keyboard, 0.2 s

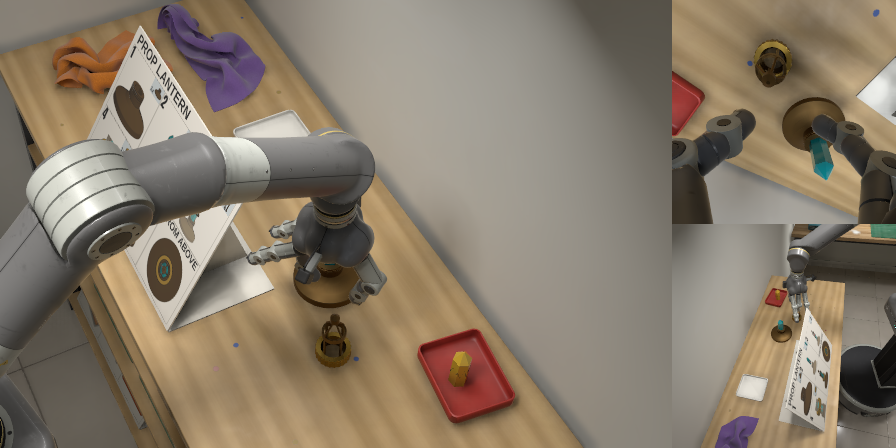R 50 1265 942, 4 100 7, -87 0 50, 52, tips 0 -39 176, 30 124 158, 0 37 178, -30 121 160. Camera 1414, 3 77 64, 100 -4 0

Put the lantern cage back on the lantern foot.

> d2 f4 s23 k2 j2 index 0 1 -1
